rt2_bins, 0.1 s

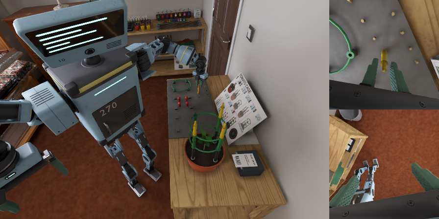R 374 -375 559, 3 0 -100, 0 -100 0, 110. L 111 690 94, 0 0 -100, 100 1 0, 26. Base. Camera 730 -242 973, -53 45 -72, 71 70 -9

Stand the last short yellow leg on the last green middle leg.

0 128 128 128 128 128 128 0 128 128 128 128 128 128 195 128 128 128
